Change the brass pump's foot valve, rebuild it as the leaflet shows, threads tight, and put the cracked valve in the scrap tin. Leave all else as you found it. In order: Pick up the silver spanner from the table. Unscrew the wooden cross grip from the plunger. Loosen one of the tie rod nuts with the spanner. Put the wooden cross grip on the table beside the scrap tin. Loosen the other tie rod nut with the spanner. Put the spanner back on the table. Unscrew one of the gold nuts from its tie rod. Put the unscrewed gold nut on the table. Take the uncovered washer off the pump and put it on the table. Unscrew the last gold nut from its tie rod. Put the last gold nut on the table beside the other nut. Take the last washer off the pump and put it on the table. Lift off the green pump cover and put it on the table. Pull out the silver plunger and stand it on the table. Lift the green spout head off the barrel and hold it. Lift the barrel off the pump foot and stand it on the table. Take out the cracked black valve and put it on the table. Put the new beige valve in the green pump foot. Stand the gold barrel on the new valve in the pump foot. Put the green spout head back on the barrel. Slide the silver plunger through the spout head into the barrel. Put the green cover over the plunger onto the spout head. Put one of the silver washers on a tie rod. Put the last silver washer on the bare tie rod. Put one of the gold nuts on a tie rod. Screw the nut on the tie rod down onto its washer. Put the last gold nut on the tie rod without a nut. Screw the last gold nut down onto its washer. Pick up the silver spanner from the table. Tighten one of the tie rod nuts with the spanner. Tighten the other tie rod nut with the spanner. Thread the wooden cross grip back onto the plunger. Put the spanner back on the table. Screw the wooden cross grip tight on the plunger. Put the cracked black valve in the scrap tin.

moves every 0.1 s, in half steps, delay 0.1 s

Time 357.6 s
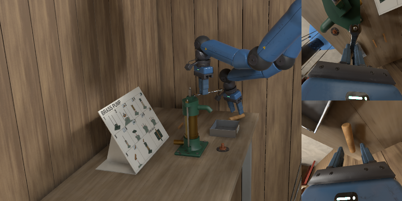C516 R609668745529594519444501583051e651586685 L555620677500600502462499593013e602570611

L509500473496516500500
L506500472496516500500
L506500472496518500500
L505500470496518500500
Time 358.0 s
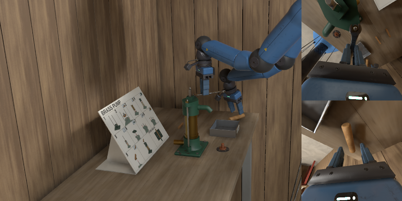C516 R609668745529594518444501583051e651586685 L556620675500600502476498597013e603572609

L503500471496518500500
L501500470496518500500
L501500470496518500500
L499500470496518501500
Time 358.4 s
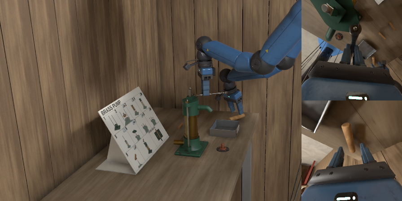C516 R609668745529594518444501583051e651586685 L556620672500600501494499600013e604573608

L499500470496518501500
L496498469496518500500
L494498470496520500500
L494500470496518501500
